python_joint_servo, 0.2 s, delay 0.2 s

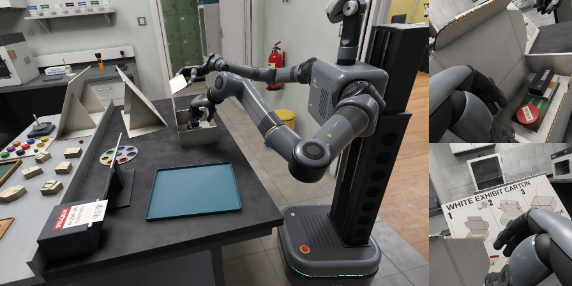R joints 35 66 -18 103 65 -37 69, 710 -257 188, 40 74 -54, 91 -32 24, 35, tips 16 21 124, 26 72 125, 6 72 124, -15 72 121. L joints 53 54 -37 119 59 -67 48, 591 40 123, 7 -31 -95, -90 39 -19, 28, tips 17 -26 123, 26 -70 124, 6 -71 124, -13 -40 66. Torso joints 512. Base. Camera 498 936 500, 6 -87 -48, -100 -2 -8
right.servo_j([0.618, 1.152, -0.316, 1.801, 1.131, -0.654, 1.201])
right.gripper.move(0.035)
right.move_thumb(0.016, 0.021, 0.124)
right.move_index(0.026, 0.072, 0.125)
right.move_middle(0.006, 0.072, 0.124)
right.move_ring(-0.015, 0.072, 0.121)
left.servo_j([0.928, 0.939, -0.647, 2.085, 1.029, -1.176, 0.846])
left.gripper.move(0.028)
left.move_thumb(0.017, -0.026, 0.123)
left.move_index(0.026, -0.070, 0.124)
left.move_middle(0.006, -0.071, 0.124)
left.move_ring(-0.013, -0.040, 0.066)
torso.move(0.512)
base.move(0.000, 0.000, 0.000)

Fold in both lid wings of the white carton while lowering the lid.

right.servo_j([0.871, 1.022, -0.389, 1.471, 1.397, -0.812, 1.091])
right.move_index(0.025, 0.072, 0.125)
left.servo_j([0.782, 0.999, -0.535, 2.182, 0.897, -1.134, 1.124])
left.gripper.move(0.034)
left.move_thumb(0.017, -0.022, 0.124)
left.move_index(0.026, -0.072, 0.125)
left.move_middle(0.006, -0.072, 0.125)
left.move_ring(-0.013, -0.040, 0.067)
